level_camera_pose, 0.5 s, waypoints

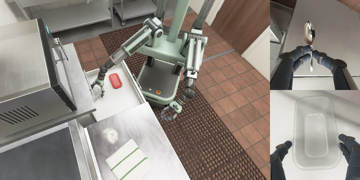R -297 1199 664, -31 82 -48, -83 0 55, 112, tips 0 -65 145, 12 64 147, -12 64 147. L 266 1009 358, -57 63 -52, 69 3 -72, 1, tips 0 1 142, 12 -15 148, -12 -18 147. Camera 1239, 4 86 50, 100 -5 0
R426800416469582452417500555112t500500500i500500500m500500500 L566752339443563448569503428001t500500500i500500500m500500500

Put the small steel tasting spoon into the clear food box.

R426800416469582452417500555091t500509500i500487500m500487500 L566752339443563448569503428000t500498498i500502499m500502499
